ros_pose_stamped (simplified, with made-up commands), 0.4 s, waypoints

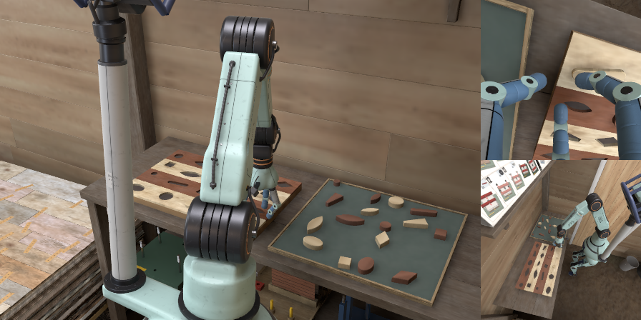R 379 139 74, 0 1 -100, 24 97 1, 39, tips 0 -27 146, 24 13 146, -25 14 147. Base. Camera -691 -475 904, 74 47 -48, 52 -85 -3
pose: {position: {x: 0.3791, y: 0.1393, z: 0.0742}, orientation: {x: 0.119, y: 0.993, z: 0.003, w: 0.000}}
gripper: {position: 0.0392}
thumb: {thumb_x: 0.0000, thumb_y: -0.0270, thumb_z: 0.1465}
index: {index_x: 0.0235, index_y: 0.0134, index_z: 0.1464}
middle: {middle_x: -0.0250, middle_y: 0.0142, middle_z: 0.1471}
base: {forward: 0.0000, left: 0.0000, turn_left: 0.000}

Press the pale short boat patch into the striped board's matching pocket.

pose: {position: {x: 0.4889, y: 0.0151, z: 0.0754}, orientation: {x: 0.044, y: 0.999, z: -0.001, w: 0.000}}
gripper: {position: 0.0391}
thumb: {thumb_x: 0.0000, thumb_y: -0.0271, thumb_z: 0.1465}
index: {index_x: 0.0240, index_y: 0.0133, index_z: 0.1463}
middle: {middle_x: -0.0236, middle_y: 0.0137, middle_z: 0.1461}
